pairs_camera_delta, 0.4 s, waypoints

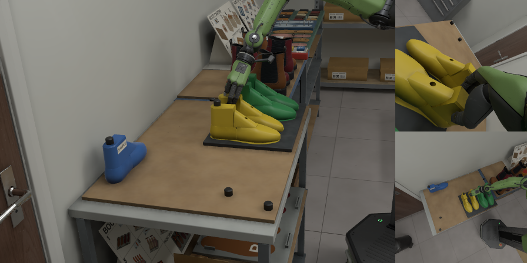R 125 -109 1757, -28 83 48, -29 41 -87, 34, tips 15 22 124, 23 71 125, 8 71 125, -10 43 56. Base. Camera 746, -7 -91 -41

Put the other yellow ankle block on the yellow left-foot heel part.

position x=-1 y=+0 z=+0 rotation rx=+0.1 ry=-0.5 rz=+0.1 grip=+5 thumb thumb_x=+0 thumb_y=-3 thumb_z=+0 index index_x=+0 index_y=+4 index_z=+0 middle middle_x=+0 middle_y=+3 middle_z=+0 ring ring_x=+0 ring_y=-1 ring_z=+0 | base forward=+0 left=+0 turn_left=+0.0
